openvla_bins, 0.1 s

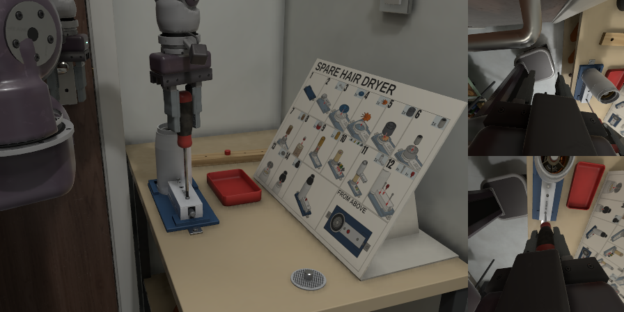R -88 -60 830, 1 93 37, 81 -22 54, 30. L -345 -127 980, 0 94 35, 100 -3 8, 43. Base. Camera 429, 0 -94 -35

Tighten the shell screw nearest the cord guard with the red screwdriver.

128 128 128 128 128 128 0 128 128 128 128 128 128 117 128 128 128
